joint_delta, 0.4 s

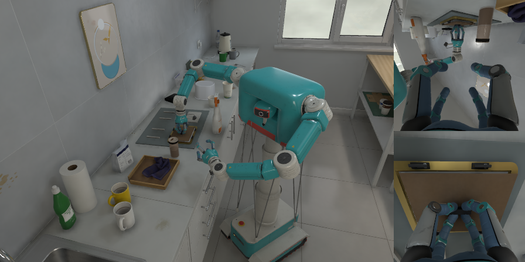R joints 49 87 -71 111 83 -62 36, 382 -434 888, 4 3 -100, 100 3 5, 14, tips 0 -14 122, 15 0 122, 0 13 122, -13 0 122. L joints 63 31 -76 73 -2 48 22, 462 -51 1015, -18 -98 0, 70 -13 -71, 60, tips 0 37 123, 37 0 123, 0 -37 123, -37 0 123. Torso joints 497. Base. Camera 1083 966 1852, -43 -74 -53, -85 53 -5

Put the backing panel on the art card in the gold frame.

R493509498512486510508486t500522485i466500473m501467472r532500474 L500500500500500500500501t500500500i500500500m500500500r500500500 B500500500
